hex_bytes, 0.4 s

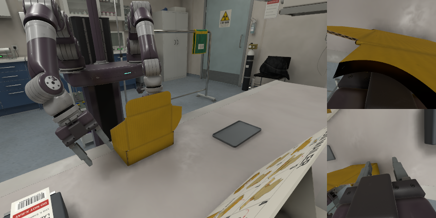R -198 306 407, 46 89 -1, -76 38 -52, 60. L -33 326 637, 7 100 -7, -80 1 -60, 39. Base. Camera 428, -1 39 92, 100 3 0

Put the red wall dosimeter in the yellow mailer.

8008017FF8008008005B87F7869800800800800A31800800800
